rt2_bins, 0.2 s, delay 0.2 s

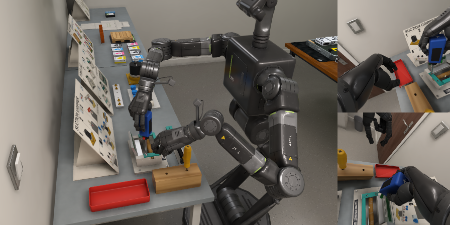R 485 62 228, -2 0 -100, 58 82 -1, 36, tips 15 20 124, 24 71 125, 6 71 125, -10 43 56, -22 42 51. L 445 240 242, 19 -35 -92, -98 0 -21, 26, tips 15 -26 125, 24 -67 125, 6 -67 125, -10 -40 66, -22 -39 60. Base. Camera 643 1067 964, -21 -81 -55, -97 24 2

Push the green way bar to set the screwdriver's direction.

0 129 127 137 129 128 128 200 128 128 128 128 128 128 128 128 128 128 128 128 128 128 128 128 128 128 128 128 128 185 128 128 128 128 128 128 128 128 128 128 128 128 128 128 128 128 128 128
